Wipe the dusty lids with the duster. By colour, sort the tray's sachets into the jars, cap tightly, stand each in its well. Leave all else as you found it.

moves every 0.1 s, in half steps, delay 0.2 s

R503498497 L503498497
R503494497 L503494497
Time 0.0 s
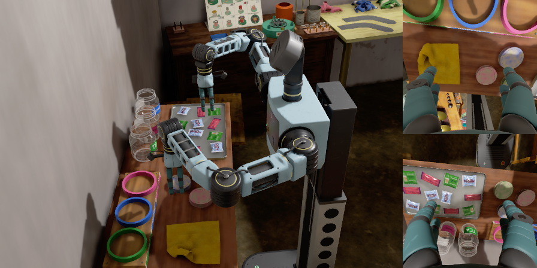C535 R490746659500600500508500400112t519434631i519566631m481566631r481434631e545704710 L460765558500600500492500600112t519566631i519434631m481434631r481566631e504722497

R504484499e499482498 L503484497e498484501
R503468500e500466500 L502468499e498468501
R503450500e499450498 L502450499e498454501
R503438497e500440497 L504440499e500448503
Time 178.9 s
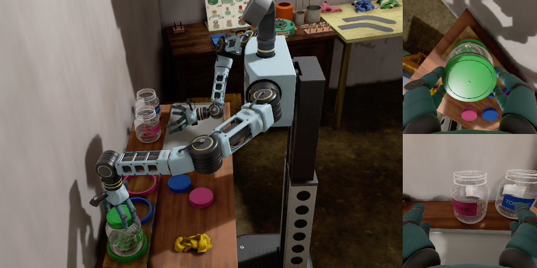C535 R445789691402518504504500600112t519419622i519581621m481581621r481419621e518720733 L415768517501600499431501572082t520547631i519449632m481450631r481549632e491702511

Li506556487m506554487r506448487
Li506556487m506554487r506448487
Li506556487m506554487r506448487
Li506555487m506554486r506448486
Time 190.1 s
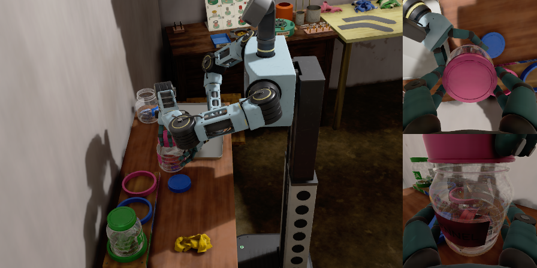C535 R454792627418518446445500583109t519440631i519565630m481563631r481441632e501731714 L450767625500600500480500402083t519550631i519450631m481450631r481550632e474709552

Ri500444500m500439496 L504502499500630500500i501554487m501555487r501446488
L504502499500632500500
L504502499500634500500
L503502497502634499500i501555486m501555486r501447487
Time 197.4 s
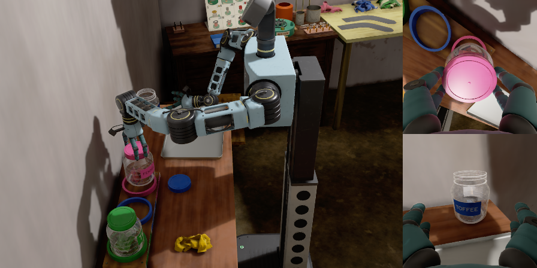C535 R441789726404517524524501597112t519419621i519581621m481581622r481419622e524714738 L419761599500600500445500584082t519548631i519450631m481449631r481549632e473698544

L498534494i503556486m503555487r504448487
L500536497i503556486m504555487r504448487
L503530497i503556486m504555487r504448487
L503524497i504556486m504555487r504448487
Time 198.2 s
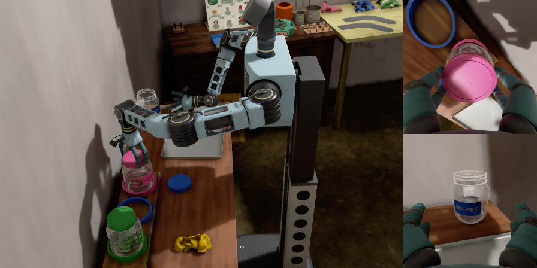C535 R441789726404517524524501597112t519419621i519581621m481581622r481419622e524714738 L417769597500600500431500573082t519548631i519450631m481449631r481549632e473702546

Li504556486m504555487r504448487
R502498499 Li504556486m504555487r504448487
L503504497500498500500t499472498i503544494m503543494r503459494
Lt499491501i501515501m501515501r501486501
Lt500501500i500499500m500499500r500501500
Lt500503500i500497500m500497500r500503500
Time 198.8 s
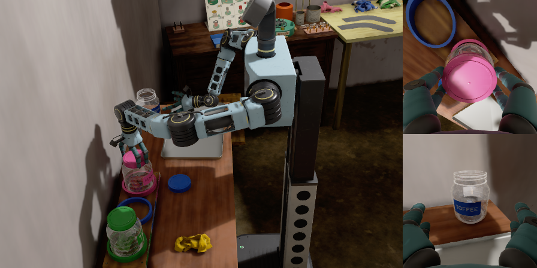C535 R441789726404517524524501597112t519419621i519581621m481581622r481419622e524714738 L417769597500600500431500572083t519548631i519449631m481449631r481549632e473702546

Lt500505500i500495500m500496500r500505500
Lt500513500i500488500m500488500r500513500
hold
Lt500507500i500495500m500495500r500507499
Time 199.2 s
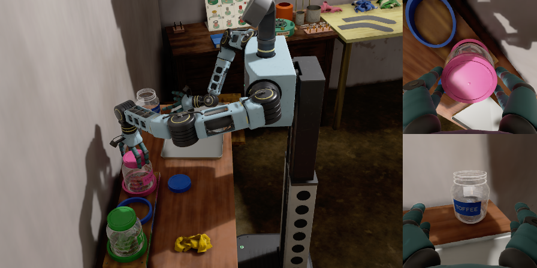C535 R441789726404517524524501597112t519419621i519581621m481581622r481419622e524714738 L417770597500600500431500572092t519553631i519445631m481445631r481553632e473702546

L503496497
L503484497t499499500
L507470499500496500500
L524456500500484500500
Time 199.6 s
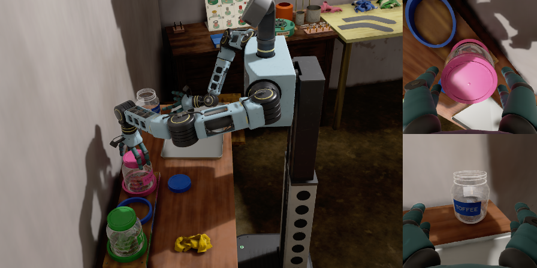C535 R441789726404517524524501597112t519419621i519581621m481581622r481419622e524714738 L417769597500600500431500572109t519563631i519438631m481438631r481562631e473702546

L542452503500468500500e504472470
L570464505500446500500
L590480507500428500500
L604492508502416499500
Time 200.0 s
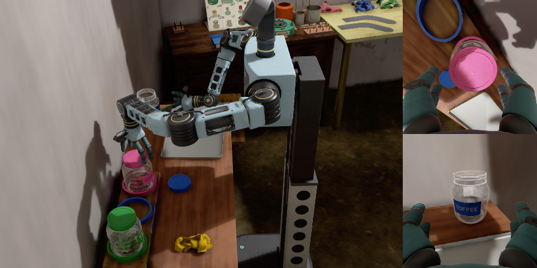C535 R441789726404517524524501597112t519419621i519581621m481581622r481419622e524714738 L421763598500600500423500563108t518562631i519438631m481438631r481562631e474699543

L608498510502412499500
L604508511502410499500
L596522510500410497500
L577546507500410497500
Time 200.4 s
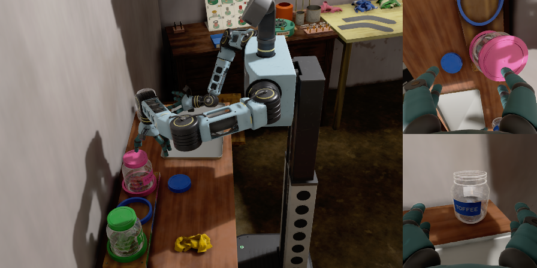C535 R441789726404517524524501597112t519419621i519581621m481581622r481419622e524714738 L440762600499600500401499513108t518562631i519438631m481438631r481562631e477698532

L559570505500410497500
L547588502500410497500
L539598503502410499500
L537600503502412499500
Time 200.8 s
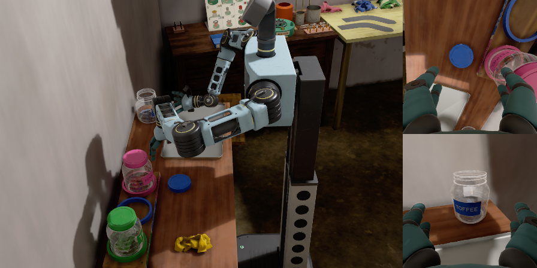C535 R441789726404517524524501597112t519419621i519581621m481581622r481419622e524714738 L450770601499600500406499467108t518562631i519438631m481438631r481562631e478701531

L534596503500416500500e509548508
L527576501500432500500e508538509
L520554499501452502500e507528505
L511530498501472502500e504516502
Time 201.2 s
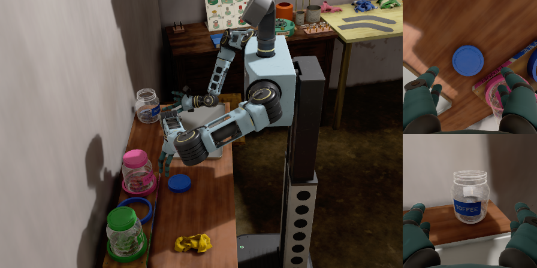C535 R441789726404518524524501597112t519419621i519581621m481581622r481419622e524714738 L456787602500600499434500424108t518562631i519438631m481438631r481562631e479710532

hold
hold
hold
hold
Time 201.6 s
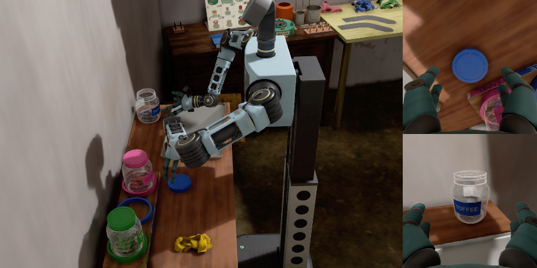C535 R441789726404517524524501597112t519419621i519581621m481581622r481419622e524714738 L458792602500600500448500414108t518562631i519438631m481438631r481562631e480714533

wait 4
R490508501t500504504i500495504m500496503r500505504 L502512496
R477522504 L502528496
R458538510t500504503m500495503r500504503 L500550497
R441548514t500507503i500490505m500488506r500510505 L502564499
R431542517t500501500i500499500m500498501r500501500 L502566499
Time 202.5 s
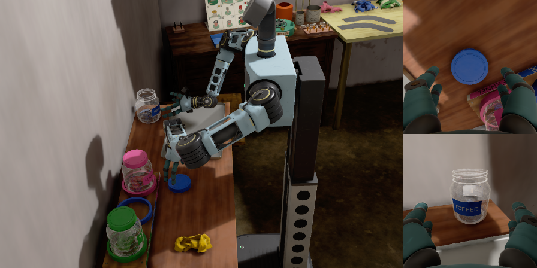C535 R439792726404517524524501597112t519423625i519577624m481578624r481423624e523715737 L458795602500600500448500415108t518562631i519438631m481438631r481562631e480715533

R428530517502500499500 L503560497
R431518515 L503542497
R436510515i500502499r500498499 L503528497
R449506512
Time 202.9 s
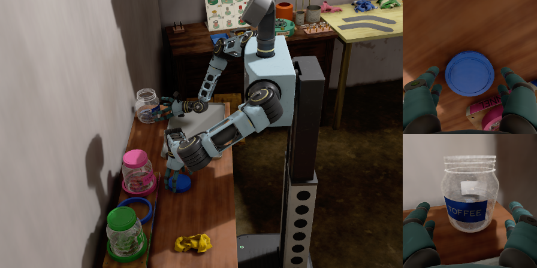C535 R427799730404517523524500597112t519425625i519575625m481574626r481426626e516722731 L458806602500600500448500415108t518562631i519438631m481438631r481562631e481720536

R462502508
R480500504
L502500499
hold
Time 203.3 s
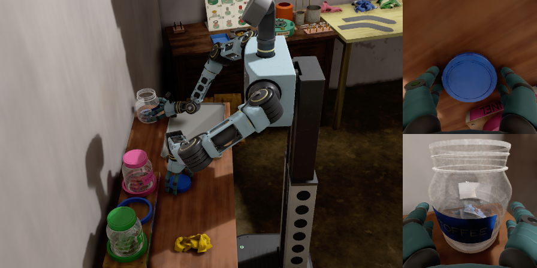C535 R417800732404517523524500597112t519424625i519576625m481575625r481424625e510726726 L458809602500600500448500415108t518562631i519438631m481438631r481562631e482722537

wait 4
R502496496
hold
hold
R502498499
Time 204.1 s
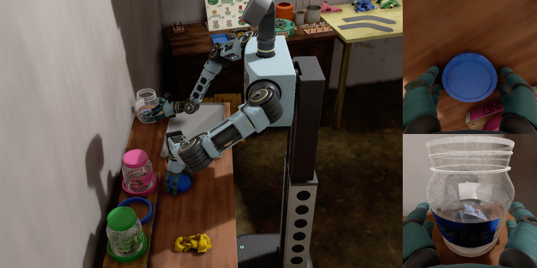C535 R417800732404518524524500597112t519424625i519576625m481575625r481424625e510726726 L458809602500600500448500415108t518562631i519438631m481438631r481562631e482722537

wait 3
Rt500511506i500490506m500489506r500510506 Lt500488500i500511500m500511500r500488500
hold
Rt500511505i500490505m500489505r500510505 Lt500489500i500511500m500511500r500488500
Rt500509502i500490503m500490502r500510503 Lt500489500i500510500m500510500r500489500
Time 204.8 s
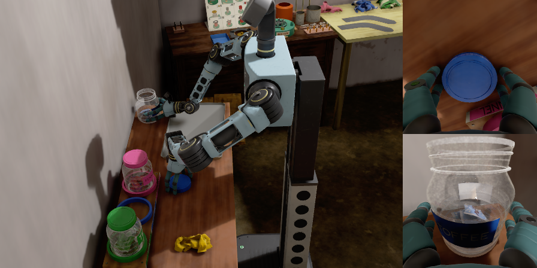C535 R417800732404518524524500597112t519429628i519572627m481572628r481428627e510726726 L458809602500600500448500415097t518556631i519443632m481443632r481557631e482722537

Rt500502501i500502499m500498501r500510501 Lt500496501i500504501m500505501r500495501
Rr500504501 Lt500488501i500518501m500519501r500482501
Rt500511503i500482505m500484505r500513504 Lt500479500i500532499m500534499r500469498
Rt500520504i500465507m500467506r500526505 Lt500475499i500537497m500539498r500465497
Rt500527504i500454505m500455504r500538504
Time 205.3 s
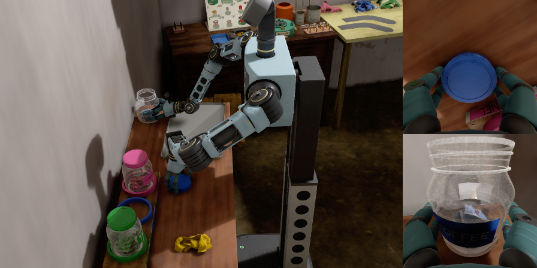C535 R417800732404518524524500597112t519435631i519570629m481567630r481437630e510726726 L458809602500600500448500415086t518550631i519448631m481447631r481549631e482722537

Rr500538504
R503492497t500526504i500459504m500459503r500538503 L503492497r500465496
R503482497 L503482497
R510468497 L502460499
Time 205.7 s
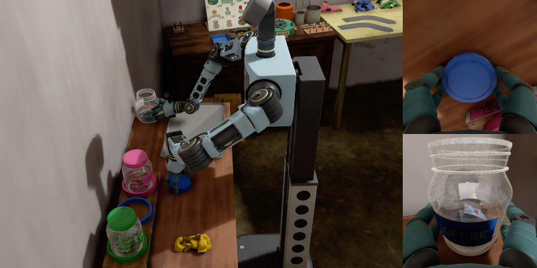C535 R417800732404518524524500597110t519438631i519564631m481563632r481439632e510726726 L458809602500600500448500415084t519549631i519450632m481448631r481549632e482722537

R520454493 L502432499500498500500
R542454488e524460535 L502406496500494500500
R570462480 L503388497500492500500
R587476463501496502500 L503378497500488500500
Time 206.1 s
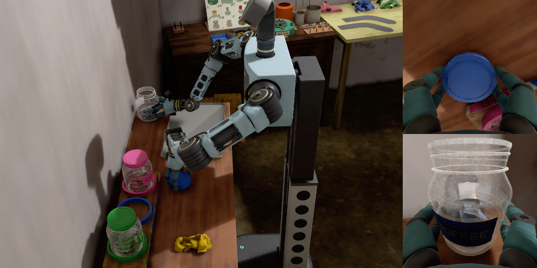C535 R419795731405518524524500597109t519438631i519563631m481562632r481439632e513720731 L457801602500600500449500414084t519549631i519450632m481448631r481549632e481717534

R588488443501492502500 L502372499499488498500e489442484
R573496419500484503500 L500370497499488498500
R553498396498476501500 L502370499499488498500
R538498378500472500500 L498378504500486500500
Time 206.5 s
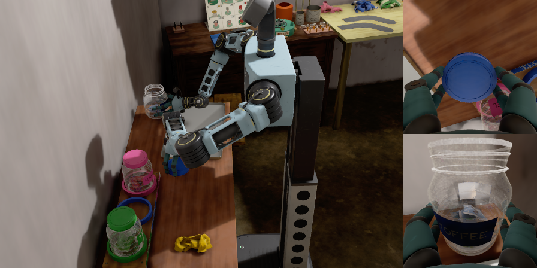C535 R433791725404518521521500598109t519438631i519563631m481562632r481439632e520717736 L458780602499600500454500411084t519549631i519450632m481448631r481549632e479708530

R530498369500468500500 L493392516500486500500
R527500366501468502500 L481416540500486500500
R526500367500466503500e477518483 L466446568499488498500
R526500367498466501500e472518479 L456470590499488498500
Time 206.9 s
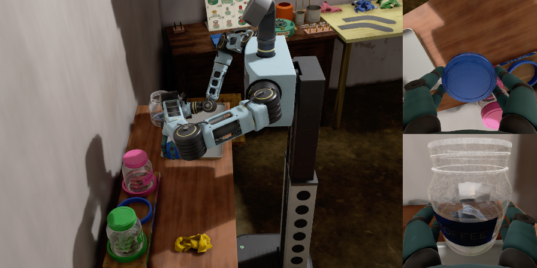C535 R439791707402518508508500600109t519438631i519563631m481562632r481439632e520718735 L457762603499600500461500408084t519549631i519450632m481448631r481549632e478702529

R524498369500468500500 L451486603500488500500
R526498367500468500500 L456494593501488502500
R527498366500468500500 L466498571
R529498367500466500500 L480498544501494502500
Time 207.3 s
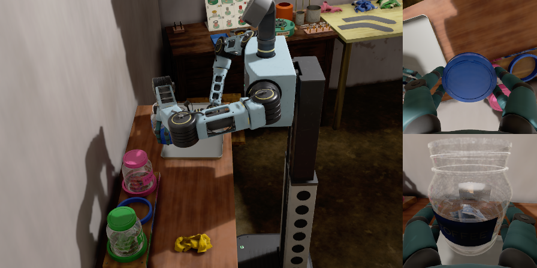C535 R443791684402517489489500599109t519438631i519563631m481562632r481439632e516721732 L450755617501600499468499405084t519549631i519450632m481448631r481549632e473699544

R527498366500466500500
R526498367500466500500e463522460
R524498369500468500500e461524454 L500500500
R523498370500468500500e461522452 L502500499501500502500
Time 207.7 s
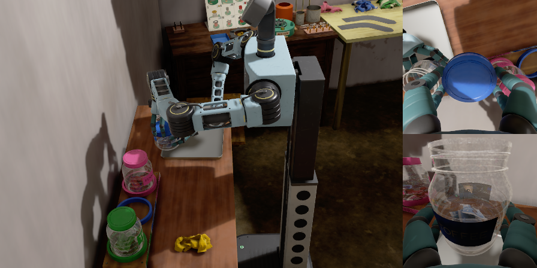C535 R447791661406517471470500596109t519438631i519563631m481562632r481439632e512725727 L445755627501600499472499404084t519549631i519450632m481448631r481549632e472699555

R524498374500468500500e464524452
R521498390500472500500e469520455
R518498416500478500500e477516464
R511498446e485508476 Li501536497m501538497r501466496
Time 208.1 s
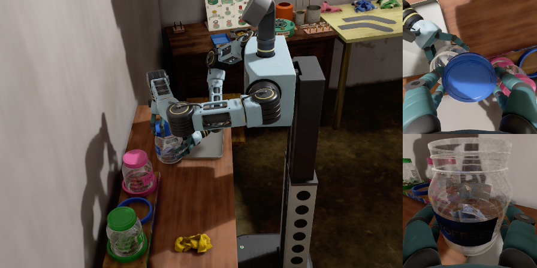C535 R451791639413517454453500588109t519438631i519563631m481562632r481439632e505730719 L445755627500600500472500404084t519549631i519450632m481448631r481549632e472699555

R508498472 Li501536497m501538497r501466496
Li501536497m501538497r501466496
R503498497500498500500 Li501536497m501538497r501466496
Li501536497m501538497r501466496
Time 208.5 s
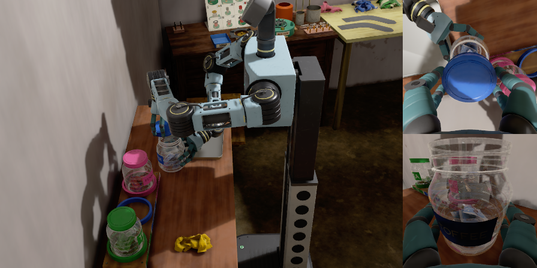C535 R453791627418517446445500584109t519438631i519563631m481562632r481439632e502732714 L445755627500600500472500404084t519549631i519450632m481448631r481549631e472699555

Li501536497m501538497r501466496
Li501536497m501538497r501466496
Li501536497m501538497r501466496
Li502536497m502538497r502466496
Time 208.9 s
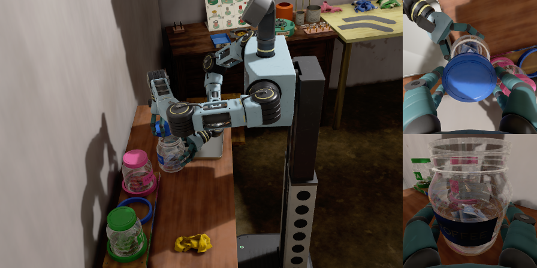C535 R453791627418517445444500583109t519438631i519563631m481562632r481439632e502732714 L445755627500600500472500404084t519549631i519450632m481448631r481549631e472699555

Li502536497m502538497r502466496
Li502536497m502538497r502466496
Li502536497m502538497r502466496
L503500497i502536497m502538497r502466496
L513504494i502536497m502538497r502466496
L523508490i502536497m502538497r502466496
L529510488i502536497m502538497r502466496
L529512488i502536497m502538497r502466496
L522516489i502536497m502538497r502466496
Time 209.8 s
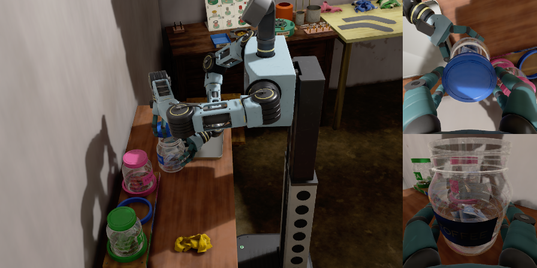C535 R453791627418517445444500583109t519438631i519563631m481562632r481439632e502732714 L447756626500600500472500404084t519549631i519450632m481448631r481549631e472699554

L515518493i502536497m502538497r502466496
L507522496502500499500i502536497m502538497r502466496
L504524499t499476499i502536497m502538497r502466496
L503528500i502536497m502538497r502466496
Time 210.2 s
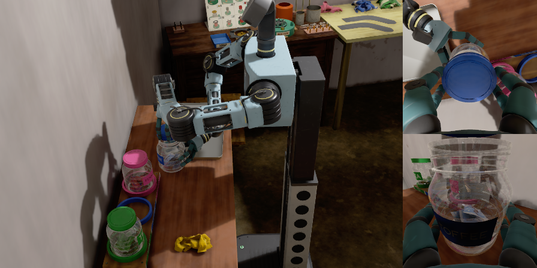C535 R453791627418517445444500583109t519438631i519563631m481562632r481439632e502732714 L450759624500600500472500404084t519549631i519450632m481448631r481549631e472701551

L503528497i502536497m502538497r502466496
L503528497i502536497m502538497r502466496
L503528497i502536497m502538497r502466496
Li502536497m502538497r502466496
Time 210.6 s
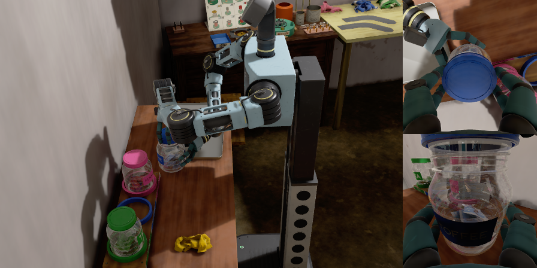C535 R453791627418517445445500583109t519438631i519563631m481562632r481439632e502732714 L450764625500600500472500404084t519549631i519450632m481448631r481548631e473703551

L502510499i502536497m502538497r502466496
Li502536497m502538497r502466496
Li502536497m502538497r502466496
Li502536497m502538497r502466496
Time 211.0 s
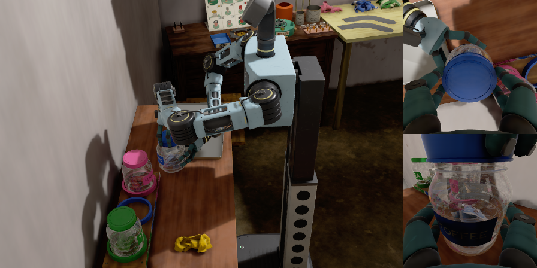C535 R453791627418518445445500583109t519438631i519563631m481562632r481439632e502732714 L450766624500600500472500404084t519549631i519450632m481448631r481549631e473704552

Li502536497m502538497r502466496
Rt500537502i500444499m500445498r500554498 L504502499500524500500t499466496i502550490m502552490r502452490
Rt500540502i500441498m500442497r500558497 L503502500500566500500t499464495i502554488m502555488r502448487
Ri500440497m500441496r500558496 L503502500500602500500t499464495i502554488m502556488r502448487
Ri500439497m500440496r500558496 L503502497500624500500i502554488m502556488r502448487
L503502497500630500500i502555487m502556487r502448487
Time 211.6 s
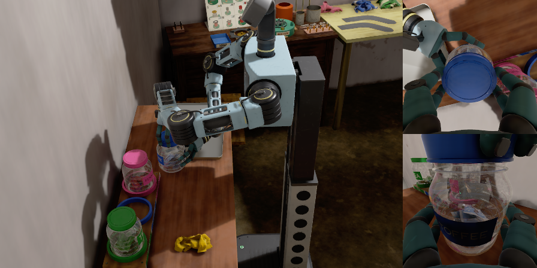C535 R453791627418518446445500583108t519439631i519563631m481562632r481440632e502732714 L450766625500600500459500409083t519549631i519450632m481448631r481548631e473704552

L504502499500632500500i502555487m502556487r502448487
L504502499500632500500i502555487m502556487r502448487
L504502499502634499500t499464495i502554488m502556488r502448487
L503502497502634499500i502554488m502556488r502448487
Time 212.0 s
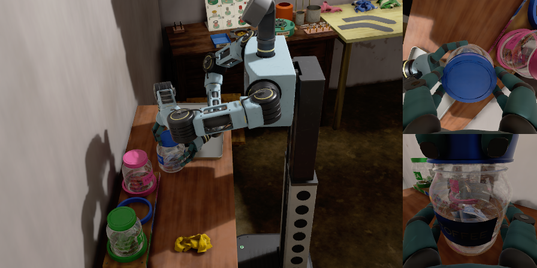C535 R453791627418518445445500583107t519439631i519563631m481562632r481440632e502732714 L450767625500600500408500460083t519549631i519450632m481448631r481548631e473703552

L503502497500634500500i503554488m503556488r502448487
L503502497500634500500i503554488m503556488r503448487
L504502499500632500500i503554487m503556487r503448487
L506502498500632500500i503554488m503556488r503448487
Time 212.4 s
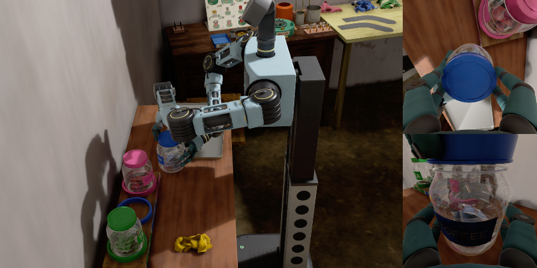C535 R454791627418518445445500583107t518439631i519563631m481562632r481440632e502732714 L450767625500600500407500537083t519549631i519450632m481448631r481548631e472702552

L505502496500632500500i503554488m503556488r503448487
L505502496500634500500i503554488m503556488r503448487
L503502497500634500500i503554488m503556488r503448487
L503502497500634500500i503554488m503556488r503448487
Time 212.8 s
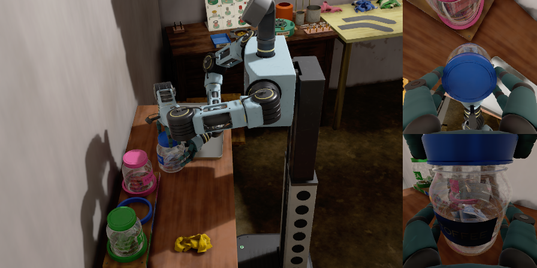C535 R453791627418518445444499583107t518439631i519563631m481562632r481440632e502732714 L450767625500600500460500592083t519549631i519450632m481448631r481548631e472701552

L503502497500632500500i503554487m503556487r503448487
L503502497498632501500i503554487m503556487r503448487
L503502497498632501500i503554488m503556488r503448487
L503502497500634500500i503554488m503556488r503448487
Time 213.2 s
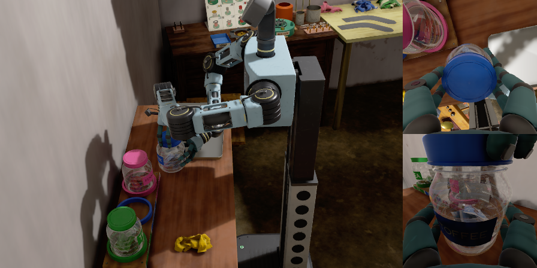C535 R453791627418518445445499583107t518439631i519563631m481562632r481440632e502732714 L450767625500600500536500593083t519549631i519450632m481448631r481548631e472700552

L502502496500634500500i503554488m503556488r503448487
L502502496500634500500i503554487m503556487r503448487
L502502496500632500500i503554487m503556487r503448487
L503502497500632500500i503554488m503556488r503448487
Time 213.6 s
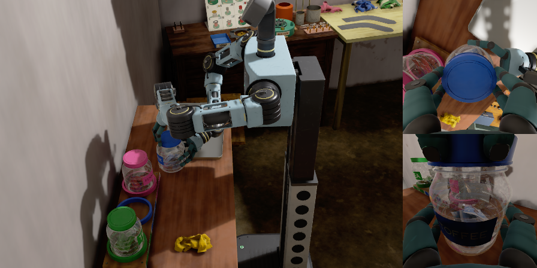C535 R453791627418518446445500583107t518439631i519563631m481562632r481440632e502732714 L450767625500600500592500540082t519549631i519450632m481448631r481548631e472699552

L503502497500632500500i503555487m503556487r503448487
L503502497500612500500i503555487m503556487r503448487
L503500497500572500500i503555487m503556487r503448487
Rt500538501i500439497m500439496r500555495 L506502495498544501500i503556487m503555488r503448487
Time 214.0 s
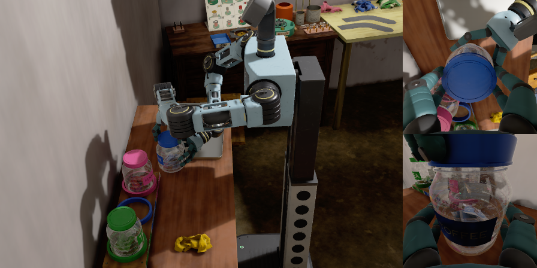C535 R453791627417518447446499584107t519440632i519563631m481562632r481441632e502732714 L450767625500600500594500466082t520548631i519450632m481448631r481548631e472699552

L506500495t496465495i504557487m504555488r504448487
Li504557487m504555488r504448487
Li504556487m504555488r504448487
R502496496t500528502i500453502m500452501r500541500 Li504556487m504555488r504448487
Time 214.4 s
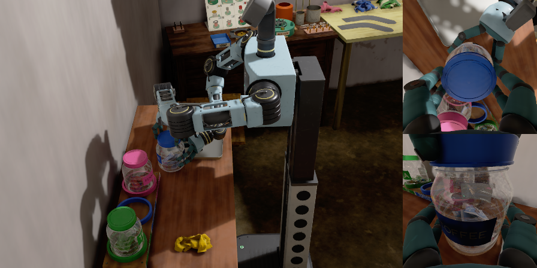C535 R453792627412519456455498589107t519441632i519564631m481563631r481442633e503735712 L450767625500600501586501449083t521548631i519449631m481449631r481548632e472699552

Rt500509502i500484504m500484504r500514503 Li504556487m504555488r504448487
Rt500499500i500501500m500501500r500499500 Li504556487m504555488r504448487
Rt500497500i500502500m500502500r500497500 Li504556487m504555488r504448487
Rt500495499i500504499m500504499r500495498 Li504556487m504556488r504449487
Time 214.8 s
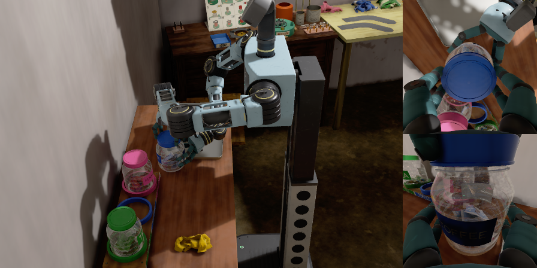C535 R453792627412519456454498589109t519440632i519566630m481565630r481442633e503735712 L450767625500600501585501448083t520548631i519449631m481449631r481548632e472699552

Rt500481491i500514492m500515491r500480490 Li504555487m505556488r504449487
Rt500477486i500517489m500517489r500475485 Li505555487m505556488r505449487
Rt500483489i500513492m500512492r500482489 L503498497500508500500i505555487m505556488r505448487
Rt500495496i500504497m500505497r500493495 L503498497500506500500i505555487m505556488r505448487
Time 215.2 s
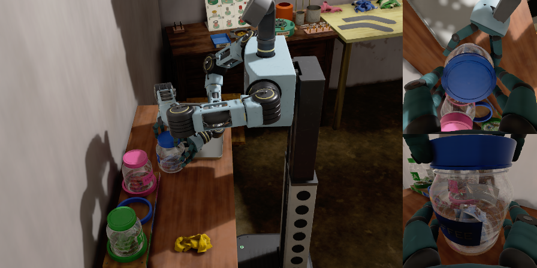C535 R453791627417517447446500584112t519428628i519574626m481573627r481431629e503733714 L450768625500600500580500440082t519548631i519450632m481448631r481548632e472698552

Li505555487m505556488r505448487
R504498499 Li505555487m505556488r505449487
R514498507m500499500 L502492499i505555487m505556488r505449487
R527498516 L503484497500498500500i505555487m505556488r505449487
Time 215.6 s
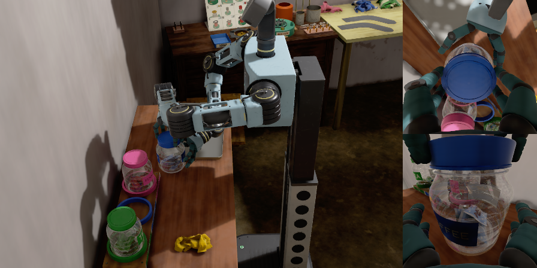C535 R453791627418517446445500583112t519419621i519582621m481582621r481418621e502732714 L450768624500600500578500437082t519548631i519450632m481448631r481548632e472698552

R549496529 L504474486500492500500i505555487m505556488r505449487
R564494540 L507468468500484500500i505555487m505556488r505449487
R562494539 L511470436500470500500i505555487m505556488r505449487
R549494529 L512474406500456500500i505555487m505556488r505449487
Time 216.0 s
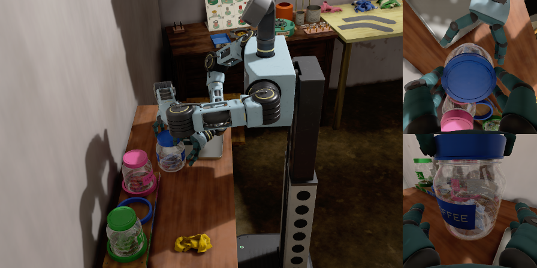C535 R459791630418518445445500583112t519419621i519581621m481581621r481418621e504731717 L450765623500600500579500439082t519548631i519450632m481448631r481548632e472697552

R530498514 L510482383500446500500i505555487m505556488r505449487e527482393
R514498504 L509488372500440500500i505555487m505556488r505449487e535482391
L499492369499440498500i505555487m505556488r505449487
L487494371499438498500i505555487m505556488r505449487
